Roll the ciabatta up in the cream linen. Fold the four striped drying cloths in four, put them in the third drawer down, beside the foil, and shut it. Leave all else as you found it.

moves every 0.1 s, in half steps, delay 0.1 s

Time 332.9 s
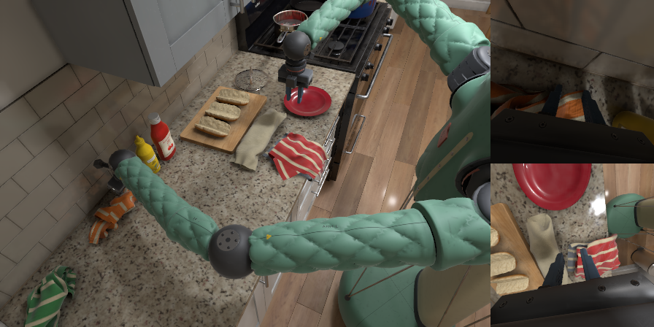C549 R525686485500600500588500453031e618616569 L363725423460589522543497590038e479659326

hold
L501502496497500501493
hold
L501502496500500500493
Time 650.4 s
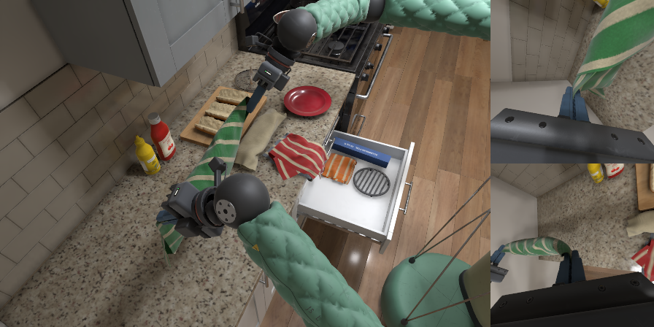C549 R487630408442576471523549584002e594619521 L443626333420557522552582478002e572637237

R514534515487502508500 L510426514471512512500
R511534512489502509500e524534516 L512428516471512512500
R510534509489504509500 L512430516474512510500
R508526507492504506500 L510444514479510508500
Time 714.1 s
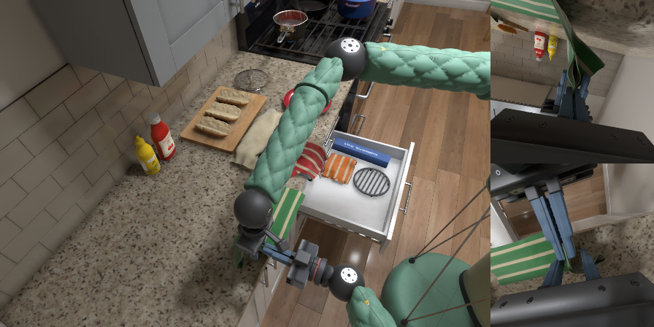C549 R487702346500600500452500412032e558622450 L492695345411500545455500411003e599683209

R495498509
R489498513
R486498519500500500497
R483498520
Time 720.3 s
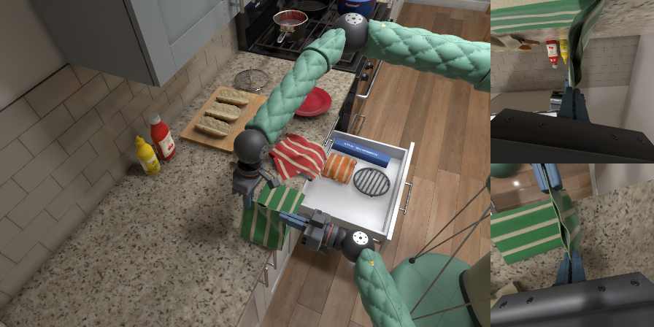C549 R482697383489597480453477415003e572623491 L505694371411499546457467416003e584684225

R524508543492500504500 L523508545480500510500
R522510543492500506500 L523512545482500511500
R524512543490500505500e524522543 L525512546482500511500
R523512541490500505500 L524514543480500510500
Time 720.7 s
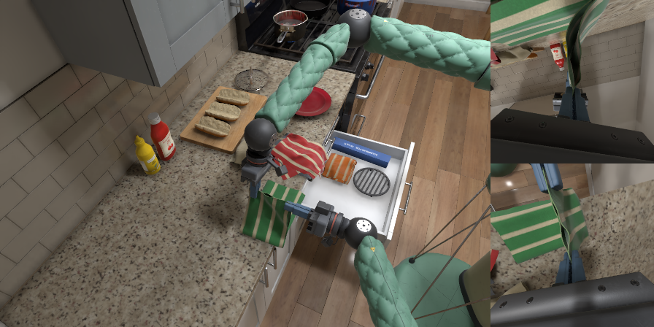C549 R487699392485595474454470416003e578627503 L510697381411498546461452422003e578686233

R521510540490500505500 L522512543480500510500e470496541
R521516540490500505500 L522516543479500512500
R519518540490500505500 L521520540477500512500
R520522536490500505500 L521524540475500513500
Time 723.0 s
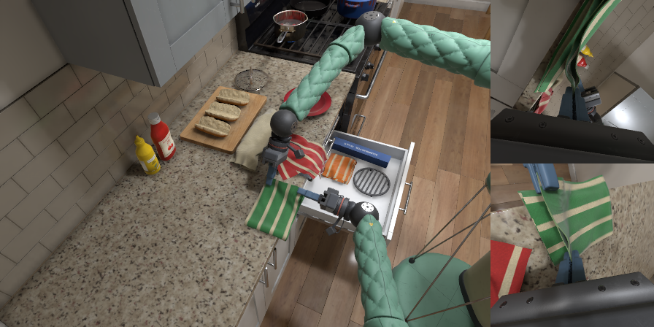C549 R498718415474585453459447426003e600643528 L522717405412497547482410461003e566688257

hold
R503498499 L503498499499500502500
R503500499 L504502501497500501500
R504504501 L503504503497500503500e496498513
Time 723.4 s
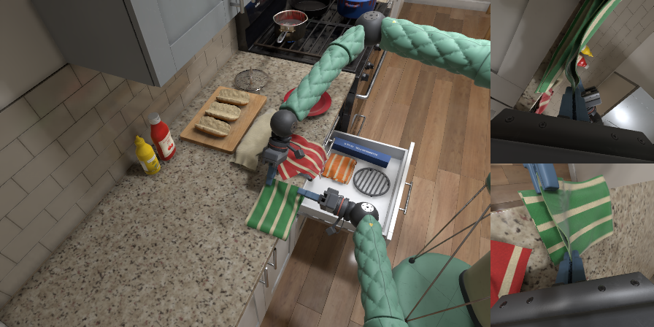C549 R498718415474585453459447426003e600644528 L522717405412497547483409462003e566688257

R505506504497500501500 L505506504495500503500
R505506504 L505508504495500503500
R505504504 L505508504495500503500
R504502501 L506506502
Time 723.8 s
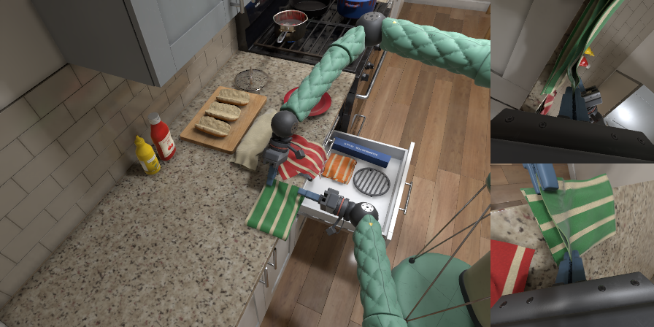C549 R499720416474584452459446427003e601645529 L523719407412497547485408465003e565688259

R504500501 L504502501497500501500
R503498499
L503498499
hold
hold
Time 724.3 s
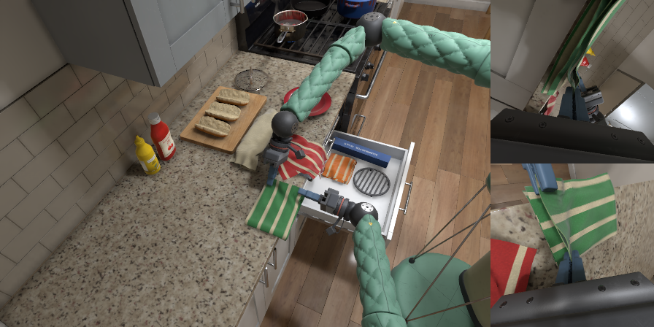C549 R499721416474584452459446427003e601645529 L523720407412497547485407466003e565688260

hold
L503496497502500501513
hold
hold
hold
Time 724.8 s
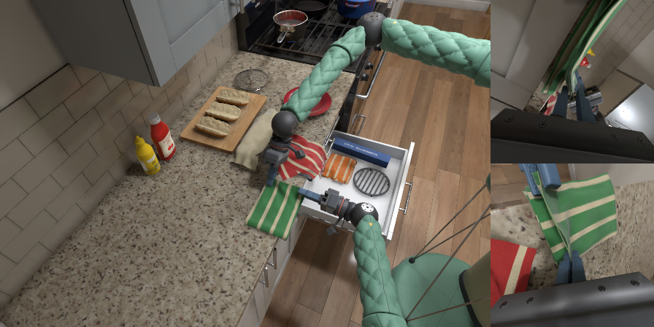C549 R499721416474584452459446427003e601645529 L523720407412497547485407466016e565689260

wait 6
L505498497
L510500495
L518500491
L521500486
L524500485
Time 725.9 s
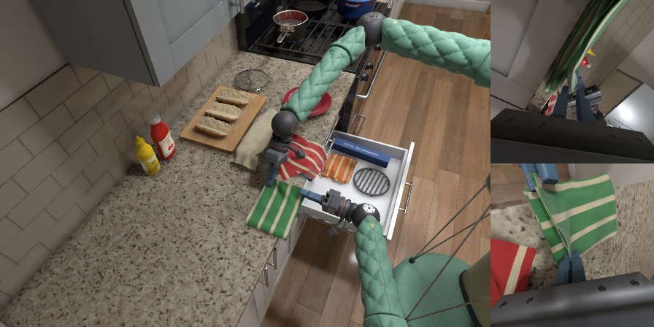C549 R499721416474584452459446427003e601645529 L525720406412497547485407466016e566689258

L526498485
L527496488
R503498499 L525496487
L523496486
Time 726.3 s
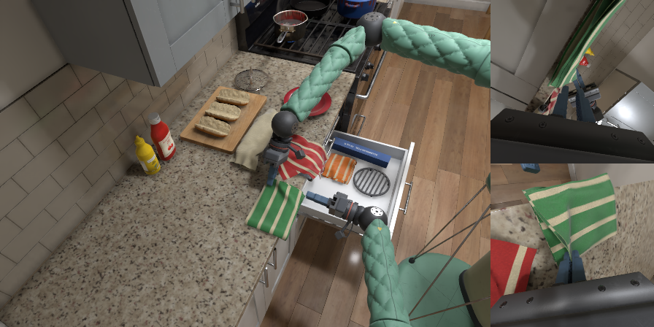C549 R499721416474584452459446427003e601645529 L531721403412497547485407466016e568691256

L523498486
L518498489
L513498492e498496499
hold
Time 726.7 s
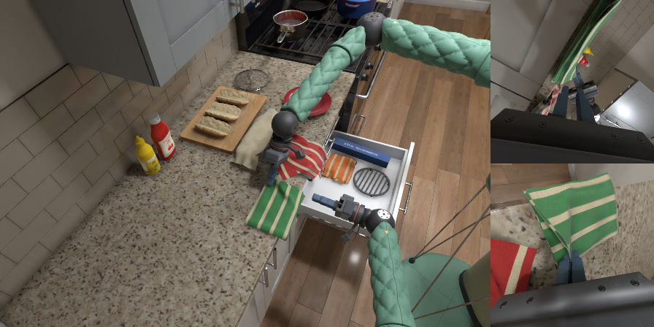C549 R499721416474584452459446427003e601645529 L535721401412497547485407466016e569691254

hold
hold
R503496497500500500511
hold
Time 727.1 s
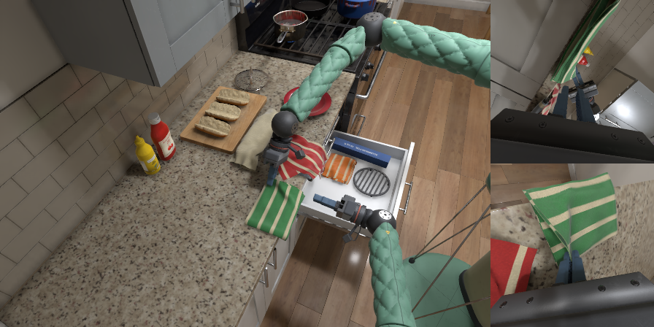C549 R499721416474584452459446427003e601645529 L535721401412497547485407466016e568691254

hold
hold
hold
hold
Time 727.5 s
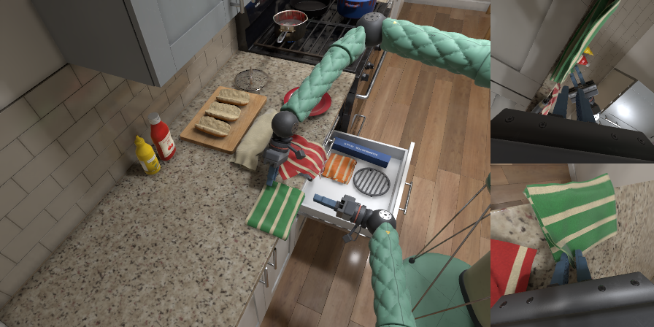C549 R499721416474584452459446427014e601645529 L535721401412497547485407466016e568691254

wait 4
R505492504
R507488511
R512480516
R515474519
R514466521
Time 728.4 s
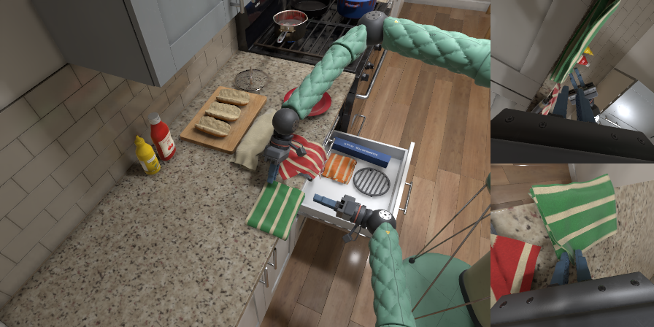C549 R500718419474584452459445427014e605644532 L535721401412497547485407466016e568691254

R513464517503500499500e503486503
R510462509508500496500e490476493
R505460504512500495500
R504460499513498494500
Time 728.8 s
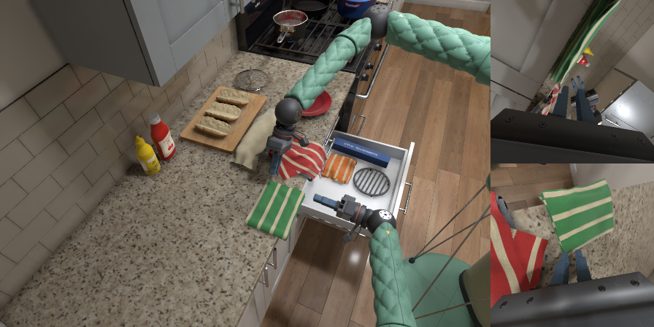C549 R502711423475586455459449425014e606639533 L535721401412497547485407466016e568691254

R505458497513500492500
R505458497515500492500
R504456495515500492500
R504456495513500492500
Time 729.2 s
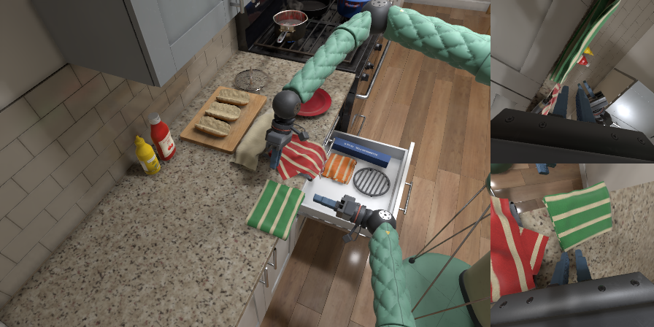C549 R503703423480591464456459420014e602632531 L535721401412497547485407466016e568691254

R502456492513500494500e471470472
R502466492510500495500
R502474492508500496500
R503488497
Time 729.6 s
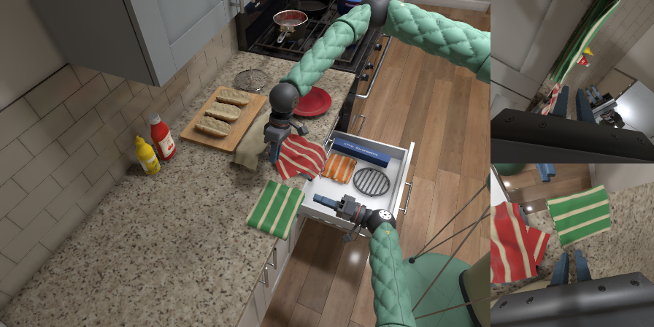C549 R503695422485595472454468417014e599626527 L535721401412497547485407466016e568691254

L503496499
hold
R503496497
hold
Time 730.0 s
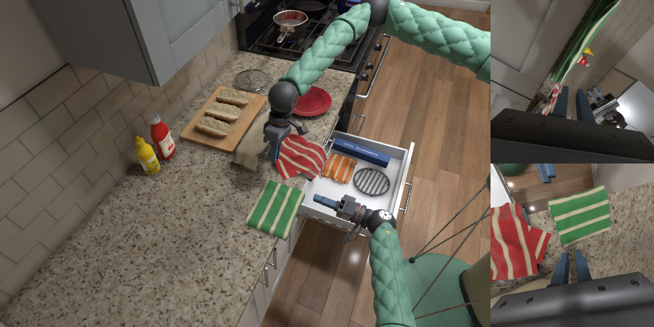C549 R503694422485595472454469417014e599626527 L535721401412497547485407466016e568690254

hold
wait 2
R503494497 L503494499
R503484497e488492490 L503484499e499490502
R501470498e488478490 L503472499e499476502
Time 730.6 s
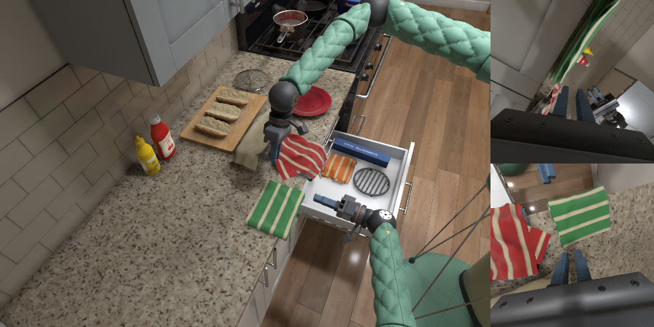C549 R503693422485595472454469417014e599625527 L535720401412497547485407466016e568690254

R501458498e488468490 L503460497e499462502
R503450497e490466491 L503450497e497456501
R505448497e490466491 L501448498e497458501
R503454499e490468491 L501454498e499462504
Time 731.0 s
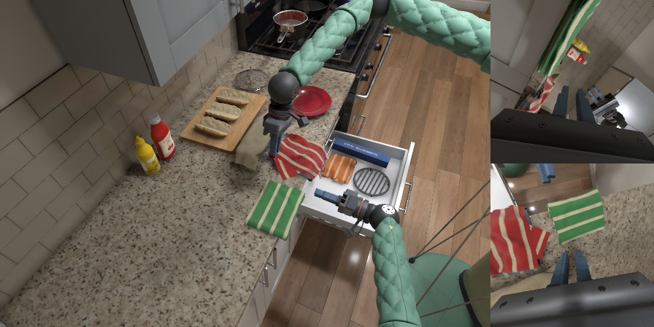C549 R503683422485595472454469417014e599616527 L535710401412497547485407466016e568681254

R501460498e488472490 L503460499e499464504
R501464498e488474490 L503464499e499466504
R503464497e488472490 L501462498e499466502
R503464497e488474490 L501462498e499466502
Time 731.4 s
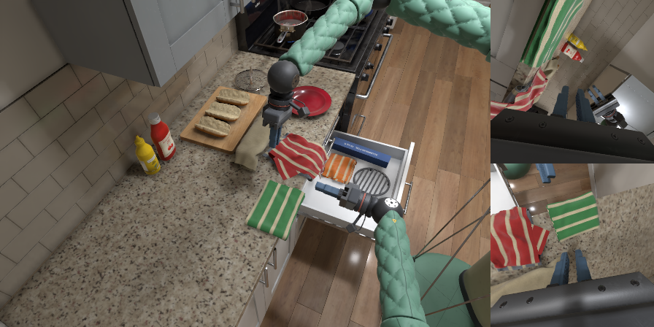C549 R503675422485595472454469417014e599608527 L535702401412497547485407466016e568673254

R503462497e488474490 L503464497e499466504
R503464499e488474490 L503464497e499466504
R503464499e488474490 L503464499e501466504
R503458497e488468490 L503458499e499462504
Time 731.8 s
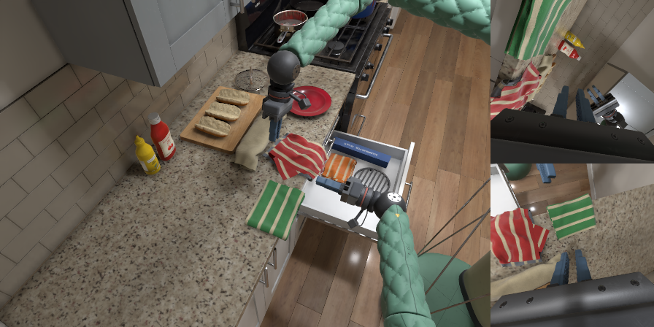C549 R503668422485595472454469417014e599600527 L535694401412497547485407466016e568665254

R503460497e488470490 L503462499e499464504
R503460497e488472490 L503462497e499464502
R503462499e488472490 L503462497e499464502
R503464499e488472490 L501464498e499464504
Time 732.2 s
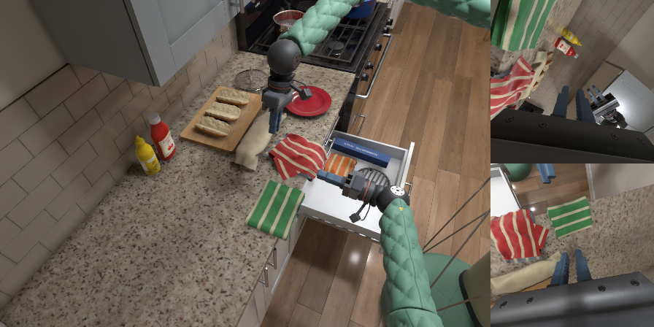C549 R503660422485595472454469417014e599592527 L535686401412497547485407466016e568657254

R503474497e487476489 L503474499e501470504
L503486499e501482504
Le501496503
hold
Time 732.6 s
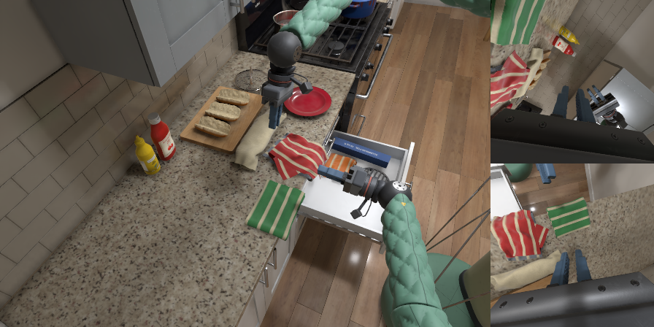C549 R503657422485595472454469417014e599588527 L535683401412497547485407466016e569653254

R501492498
hold
R503494497502500501540 L504496495500500500530
R506498494501504503540 L500494485503500497500
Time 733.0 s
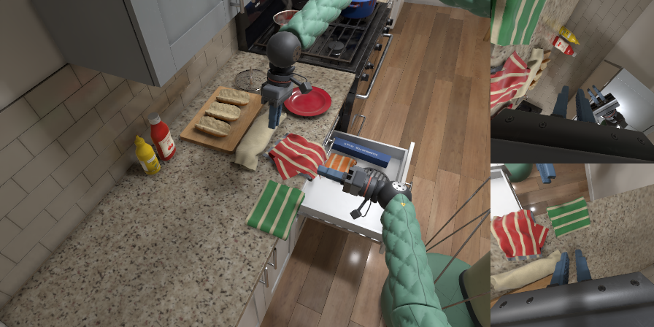C549 R503657422485595473454469417014e599588527 L535683400412497547485407466024e569653254

R507500490503510505540 L498494474509498492500
R508504488506518508540 L493492456515498486500
R510510482507526511523 L490490440521500481500
R513514479509530511500 L488488433526500479500
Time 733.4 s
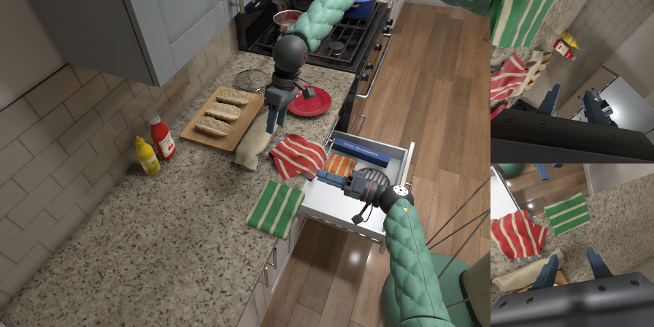C549 R504659420477595479445469422054e599586526 L533682392411501546476413456046e573652244

R514516477508532513500 L485490430529498476500
R516520478508532513500 L482488431529498476500e535482436
R516522476508532513500 L482488433527498475500e533474437
R516522476510532514500e462500461 L482488439526500477500
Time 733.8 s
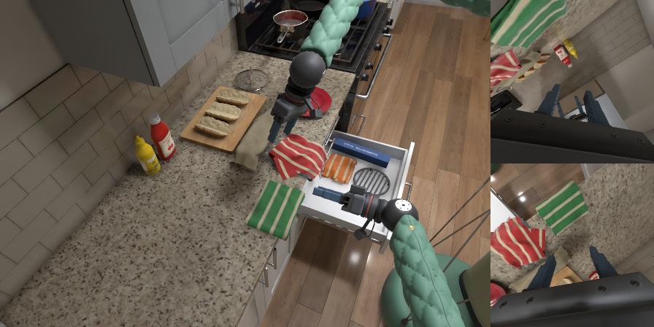C549 R507664415464593492431467435065e595586523 L529680377412508546462430439046e582649229

R518524476508532513500e461502458 L479488441526500477500
R519524474506530514500 L477488440527498475500
R521528473503528516500 L475488441527496475500
R521528467500522519500 L473488445524496476500
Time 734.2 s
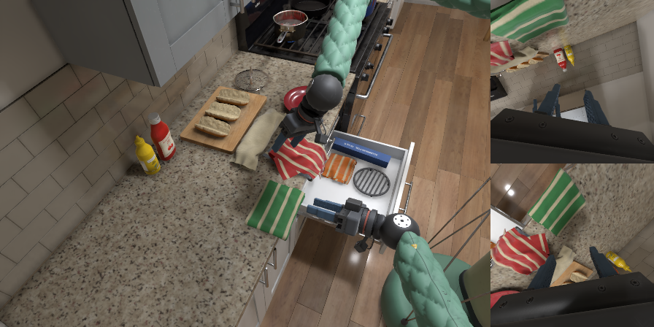C549 R511670409454588506422462451065e589586516 L523678364413515547452452426046e591644217

R522534463497518522500 L472488445525496474500
R523538461495516523500 L473488447524496472500
R525542462494516525500 L473486447523496474500
R525544462494516525500e467554458 L472486451523496474500
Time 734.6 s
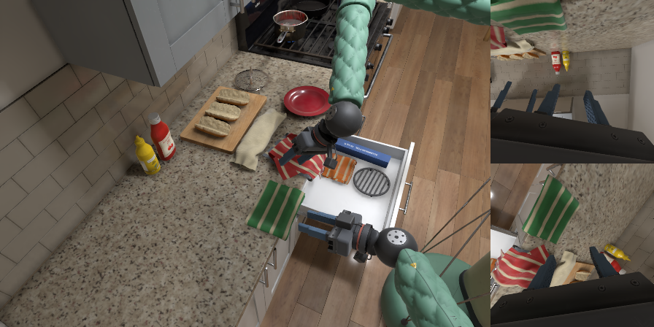C549 R515678400440579510424447462065e583595510 L517676352416523548447477418046e598638207

R527548460495516523500 L472486451525496474500
R525548462495516523500 L473484454525496474500
R525546468494516525500 L476486457523496474500
R525548474492514525500 L479484462523494474500
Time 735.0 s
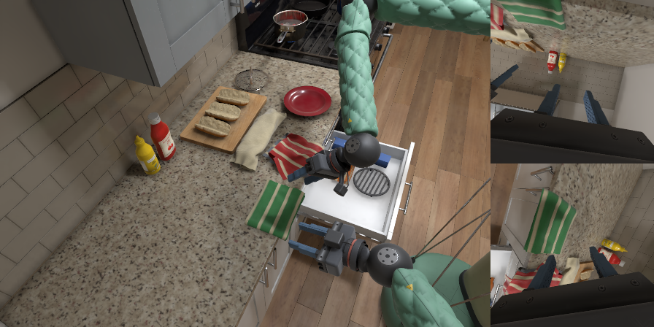C549 R521691391426566516432430476065e577608501 L509674340420532551448507415046e605632200

R521548480492514525500e482566458 L481484469523494474500
R520550483491514529500e484564459 L482484471521492473500
R522552484488512530500 L483484474520490471500
R522556484488510532500 L481484475518490470500
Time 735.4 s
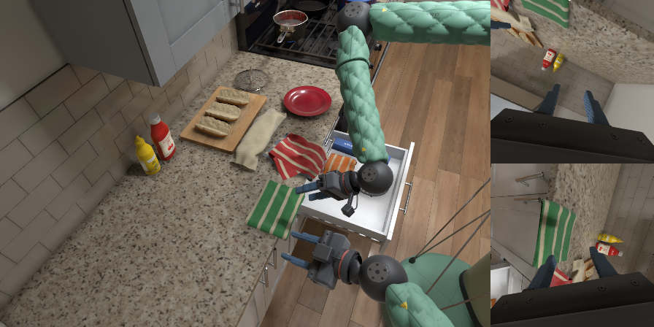C549 R524701387417553519445418486065e574623493 L505671334424539552457529415046e607626197

R519556485488510532500 L482484477518490470500
R519558487488510530500 L483484480518488470500
R518556489488510530500e501574456 L483482480520488471500
R513550494488510532500e503566459 L485484482519490473500
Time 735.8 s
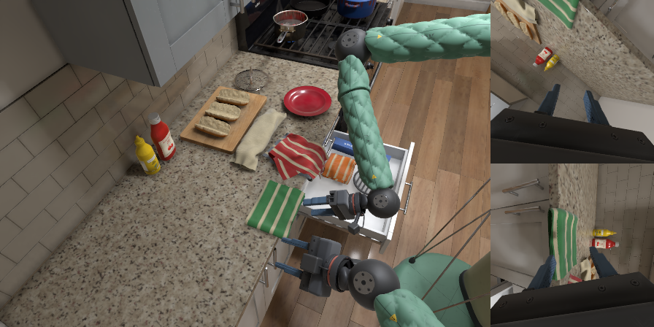C549 R528714384409534522464407498065e574640485 L501668329429548552473549417046e607619195

R508548496488510532500e505568458 L484486484517490472500
R502548501493510527500 L482486484517486472500
R494544504501506523500e514562471 L481486486517482474500
R487536506506504521500e524564483 L483488486516482476500e482484511
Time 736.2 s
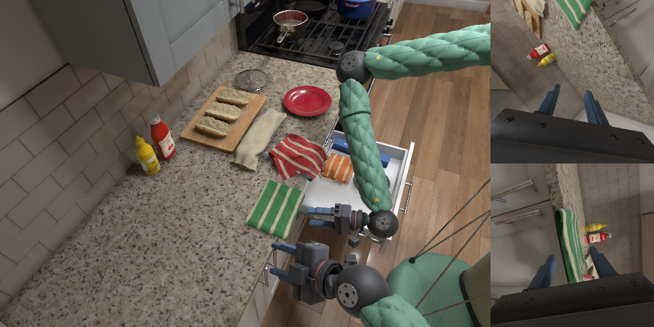C549 R527726384405513527487401503065e576654478 L496666324435556552496566425046e606615195

R482528511505504518500e528564490 L484486491516482476500
R475512513503504511500e525546502 L487488494516480476500
R468502515e515522507 L491490495516480478500
R467490512 L496490499512484483500
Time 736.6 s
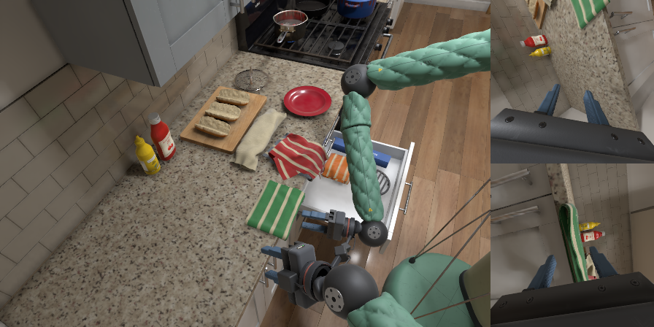C549 R521729386405506530494400501065e581663479 L493664322438560550517572433046e605612196

R474490510 L497494501507490490500
R486492506 L499496502504494495500
hold
L504496501500500500500
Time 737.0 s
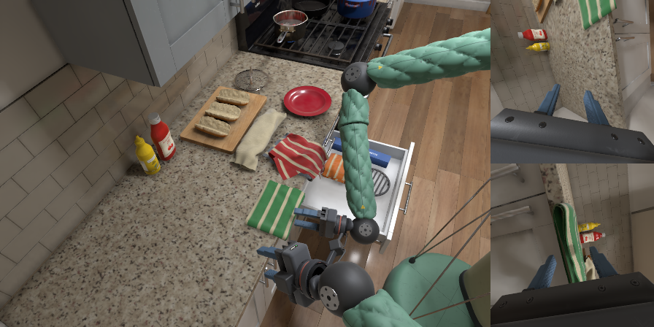C549 R517728387405506530494400501065e581662480 L492664322439562549524574437046e604613197

hold
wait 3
R501498503
R503498505 L503496505
R503498505 L504496508
